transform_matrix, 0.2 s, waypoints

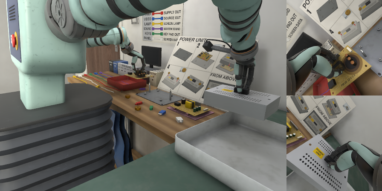R 438 -410 964, 0 0 -100, 100 10 0, 9, tips 12 28 104, 20 50 105, 5 50 105. L 471 158 921, 0 0 -100, -100 1 0, 23, tips 13 -22 104, 20 -57 105, 6 -57 105. Base. Camera -141 -713 1144, 56 76 -32, 80 -60 -1
right matrix: -0.098 0.995 0.001 0.438 0.995 0.098 0.000 -0.410 0.000 0.001 -1.000 0.964; gripper: 0.009; thumb: 0.012 0.028 0.104; index: 0.020 0.050 0.105; middle: 0.005 0.050 0.105
left matrix: -0.012 -1.000 0.002 0.471 -1.000 0.012 -0.002 0.158 0.002 -0.002 -1.000 0.921; gripper: 0.023; thumb: 0.013 -0.022 0.104; index: 0.020 -0.057 0.105; middle: 0.006 -0.057 0.105
base: 0.000 0.000 0.000

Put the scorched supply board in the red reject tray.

right matrix: -0.097 0.995 0.000 0.438 0.995 0.097 -0.001 -0.410 -0.001 0.000 -1.000 0.965; gripper: 0.000; thumb: 0.015 0.045 0.098; index: 0.018 0.040 0.103; middle: 0.005 0.041 0.101
left matrix: -0.009 -1.000 0.000 0.469 -1.000 0.009 0.003 0.217 -0.003 0.000 -1.000 0.920; gripper: 0.008; thumb: 0.014 -0.037 0.099; index: 0.019 -0.049 0.103; middle: 0.005 -0.049 0.102
